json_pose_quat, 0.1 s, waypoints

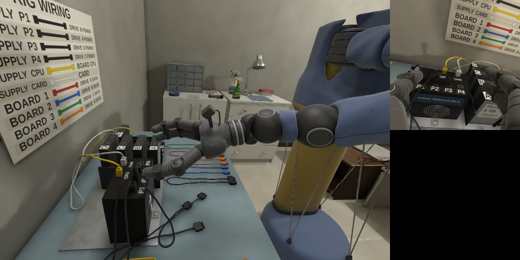R 414 -954 1009, -7 -95 -30, -98 2 18, 117, tips 0 -73 177, 15 66 178, -15 66 178. Base. Camera 787 -901 1231, -91 9 -41, 7 100 7
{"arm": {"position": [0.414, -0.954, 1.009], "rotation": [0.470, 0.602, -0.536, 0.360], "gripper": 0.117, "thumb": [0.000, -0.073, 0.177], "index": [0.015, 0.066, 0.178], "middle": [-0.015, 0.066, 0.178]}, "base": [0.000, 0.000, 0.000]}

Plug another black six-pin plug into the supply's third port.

{"arm": {"position": [0.414, -0.957, 1.015], "rotation": [0.407, 0.625, -0.604, 0.281], "gripper": 0.093, "thumb": [0.000, -0.063, 0.177], "index": [0.015, 0.050, 0.178], "middle": [-0.015, 0.051, 0.178]}, "base": [0.000, 0.000, 0.001]}
